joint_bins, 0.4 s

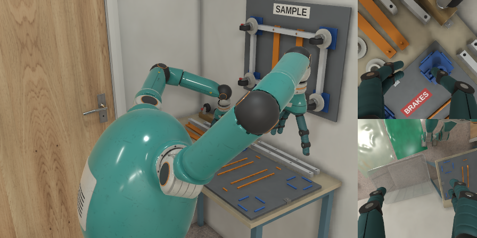R joints -4 140 51 101 139 -95 -46, 366 -243 1191, 0 0 -100, 0 100 0, 126, tips 0 -75 146, 12 74 147, -12 74 147. L joints 93 91 -89 98 -96 71 -2, 497 483 890, 12 23 -96, 84 -54 -2, 56, tips 0 37 146, 12 -36 146, -12 -36 146. Torso joints 445. Base. Camera -267 -1138 1691, 29 88 -38, 95 -33 -3

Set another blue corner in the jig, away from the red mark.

128 128 128 128 128 128 128 255 128 128 128 128 128 128 128 128 128 109 177 127 146 149 108 91 114 128 128 128 128 128 128 128 128 128 128 128 128 128
